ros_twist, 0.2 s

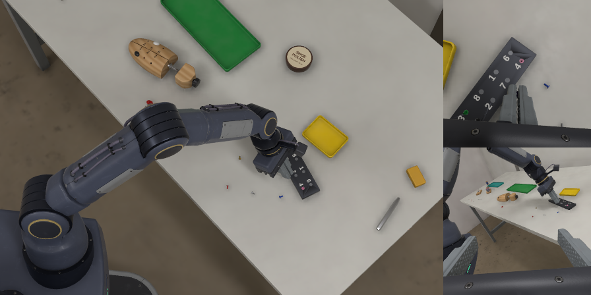R 465 -65 279, -18 94 -28, 96 10 -25, 110. L 570 409 43, 36 -18 -91, -44 -90 0, 2. Camera 511 -207 1767, -6 36 -93, 99 11 -2

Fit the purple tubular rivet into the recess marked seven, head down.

right_twist: {linear: {x: 0.001, y: -0.001, z: -0.001}, angular: {x: 0.00, y: 0.00, z: 0.00}}
right_gripper: {position: 0.110}
left_twist: {linear: {x: 0.032, y: 0.004, z: 0.002}, angular: {x: 0.33, y: 0.55, z: -0.25}}
left_gripper: {position: 0.003}
